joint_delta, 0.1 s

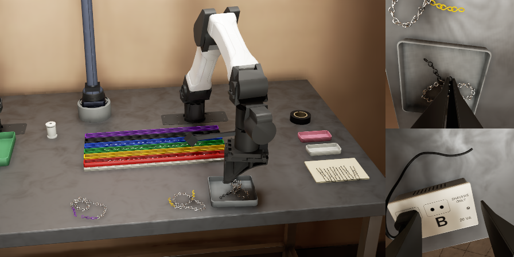R joints -2 29 71 84 86 1, 399 -297 965, -6 6 -100, 5 100 6, 75. L joints -9 34 79 66 89 71, 468 320 888, 2 -1 -100, -98 17 -2, 4. Camera 1634 78 1650, -88 12 -47, 14 99 0

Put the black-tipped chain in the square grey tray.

L503504500500502497496
